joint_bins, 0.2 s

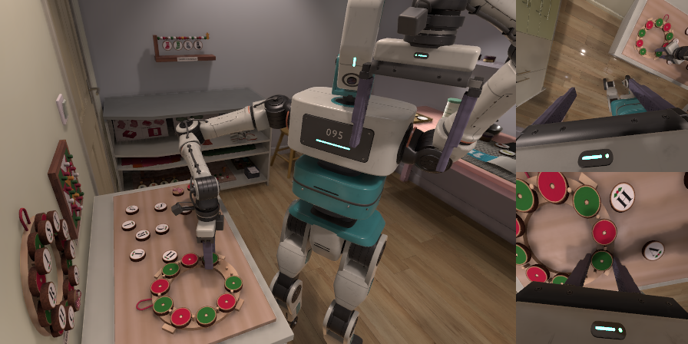R joints 65 53 -82 110 72 -84 111, 413 -236 39, 0 0 -100, -81 -59 -1, 53. L joints 160 24 -130 74 -32 107 -144, 394 195 536, 0 0 -100, 0 -100 0, 128. Torso joints 396. Base. Camera 905 262 745, -72 -49 -49, -57 82 4

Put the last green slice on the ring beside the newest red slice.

130 128 129 129 129 126 129 135 129 129 128 129 128 128 128 255 128 128 128 128
